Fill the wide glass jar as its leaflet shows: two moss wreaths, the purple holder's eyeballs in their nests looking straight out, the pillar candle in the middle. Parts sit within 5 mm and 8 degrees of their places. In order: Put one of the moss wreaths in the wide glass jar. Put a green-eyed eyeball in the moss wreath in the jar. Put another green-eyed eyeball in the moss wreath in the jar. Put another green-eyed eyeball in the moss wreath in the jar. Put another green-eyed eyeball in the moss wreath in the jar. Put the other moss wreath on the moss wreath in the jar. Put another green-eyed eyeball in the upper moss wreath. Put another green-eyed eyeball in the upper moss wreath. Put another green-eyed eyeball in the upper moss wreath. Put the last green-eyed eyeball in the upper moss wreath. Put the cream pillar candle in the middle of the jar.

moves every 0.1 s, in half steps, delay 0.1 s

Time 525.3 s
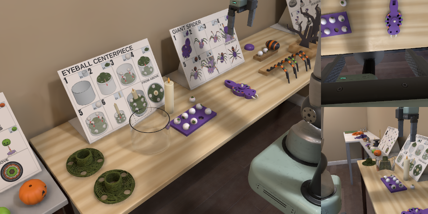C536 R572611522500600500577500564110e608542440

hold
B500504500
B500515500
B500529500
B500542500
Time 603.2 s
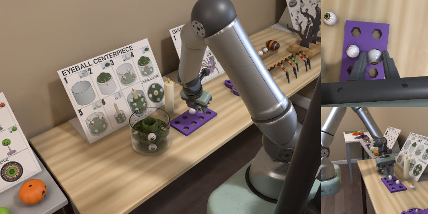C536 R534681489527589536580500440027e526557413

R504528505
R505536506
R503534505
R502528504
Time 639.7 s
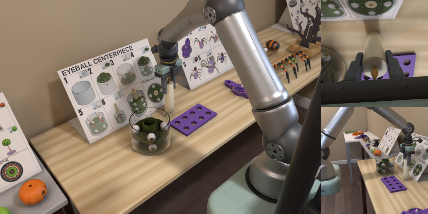C536 R502668506500600500573500568038e537561438

R498472496
R495442489500496500500
R490414480500494500500
R484398463500494500500
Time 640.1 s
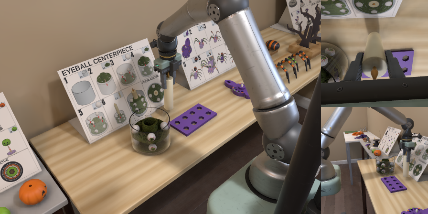C536 R501659505500600500572500569038e539559435

R478396446500492500500
R469404428500492500500
R464420413500492500500
R458444400499492498500
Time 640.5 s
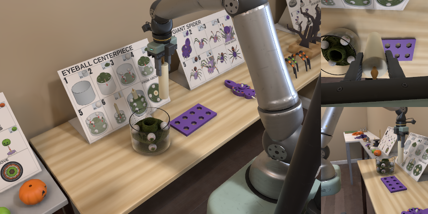C536 R496637491500600501568500573038e545551423

R456466392499492498500
R454494393498492501500
R459512402498492501500
R468520426
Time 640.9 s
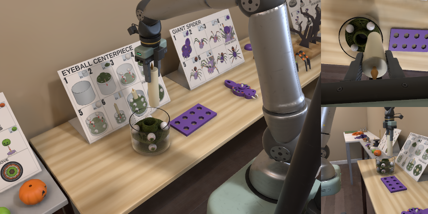C536 R486632468500600500563500577038e550546412

R482520453500496500500
R490512480
R497504495
hold
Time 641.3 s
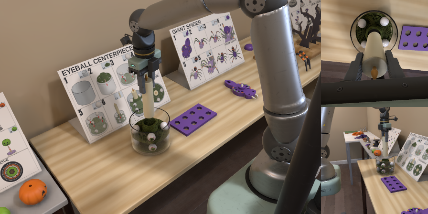C536 R482635460500600500561500579038e551545409

hold
R500506500
R500514500
R500524500
R500532500
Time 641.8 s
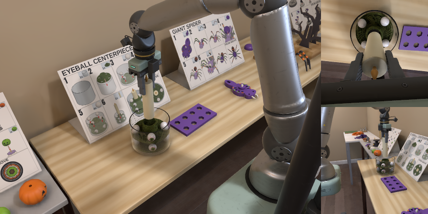C536 R483637459500600500562500579038e550546409

R502538499
R502540499
R500544500
R500548500
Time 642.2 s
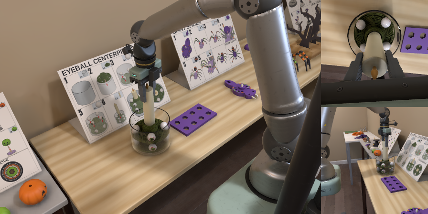C536 R483645459500600500562500579038e548547410

R500546500
R500544500
R500544500
R500544500
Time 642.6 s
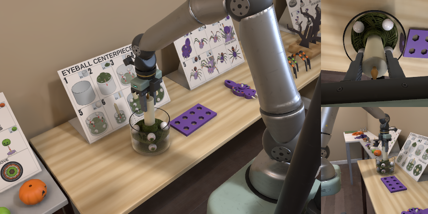C536 R483655459500600500562500579038e544549413

R500540500
R500532500
R500520500
R500510500
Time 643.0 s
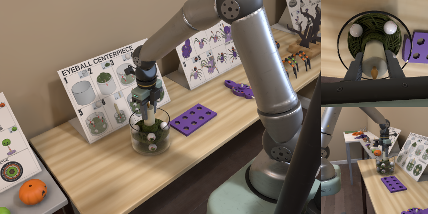C536 R483664459500600500562500579038e540551415

hold
hold
R500502500499500498522
hold
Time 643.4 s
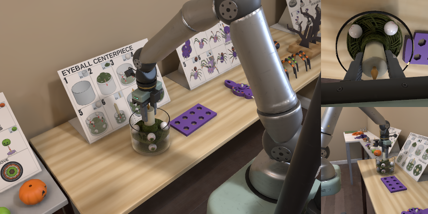C536 R483665459500600500562500579038e539551416

hold
hold
R500492500
R500480500
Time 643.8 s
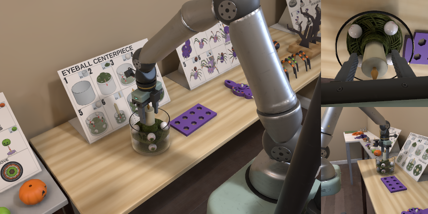C536 R483665459501600500562500579060e539551416

R502460499
R502436499
R506422495
R520416486
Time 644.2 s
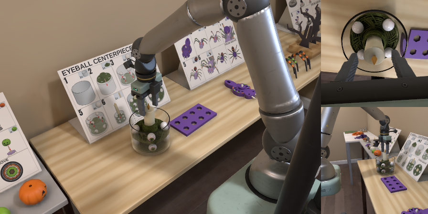C536 R483654459501600500561500579060e543549413

R538420473
R556424459
R555440458
R542458468
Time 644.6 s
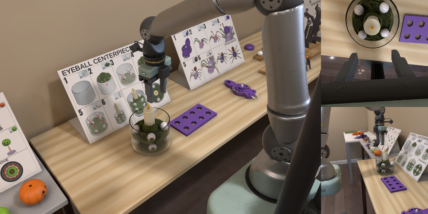C536 R492637452500600500562500579060e557543405

R523478482
R509492491
hold
hold
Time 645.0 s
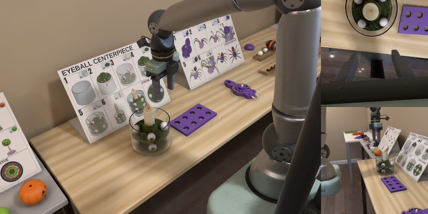C536 R497633449501600500561500579060e565541400

hold
hold
hold
hold
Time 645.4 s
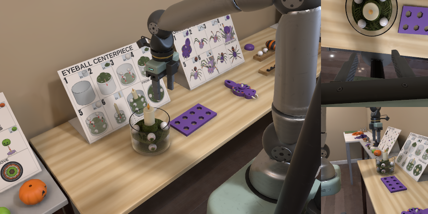C536 R497633449501600500561500579060e565541400

hold
hold
hold
hold
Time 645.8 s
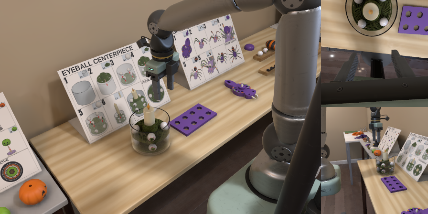C536 R497633449501600500562500579060e565541400

done
